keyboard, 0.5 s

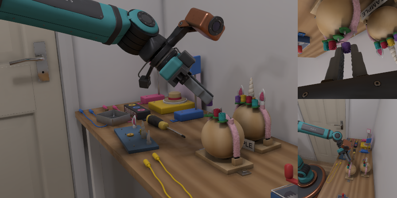R 123 196 831, 69 71 -14, 20 0 98, 14. Base. Camera 352, -1 23 97, 100 6 0

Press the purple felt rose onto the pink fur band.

> a1 f9 w2 x14
